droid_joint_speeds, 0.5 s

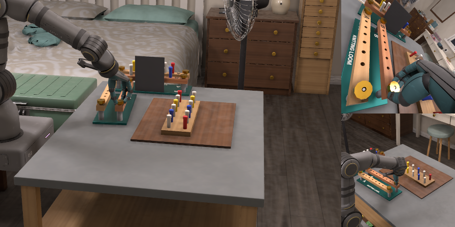R joints 4 -1 4 120 42 46 -79, 431 93 79, -1 0 -100, 60 80 -1, 18, tips 11 24 104, 18 55 105, 3 54 105. Torso joints 365. Base. Camera 834 -1588 662, -13 93 -34, 99 15 2

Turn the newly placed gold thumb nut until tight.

[0.94, -0.33, 1.32, 0.19, -1.40, -0.45, 2.92, 0.96, 0.000, 0.000, 0.000, 0.000, 0.000, 0.000, 0.000, 0.000, 0.000, -0.001, 0.000, 0.000, 0.000]
